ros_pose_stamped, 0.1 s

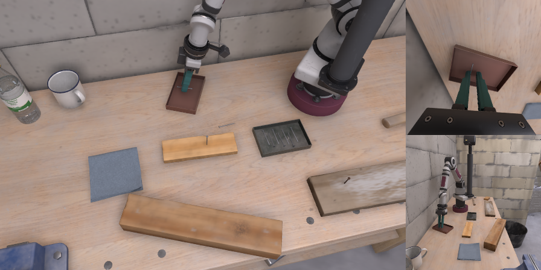R 345 204 904, 19 12 -97, -54 84 0, 13. Camera -50 730 1629, 29 -46 -84, -84 -54 1
pose: {position: {x: 0.3455, y: 0.2045, z: 0.9038}, orientation: {x: -0.279, y: 0.953, z: 0.031, w: 0.110}}
gripper: {position: 0.0130}

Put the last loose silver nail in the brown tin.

pose: {position: {x: 0.3410, y: 0.2067, z: 0.9248}, orientation: {x: -0.279, y: 0.953, z: 0.035, w: 0.113}}
gripper: {position: 0.0210}
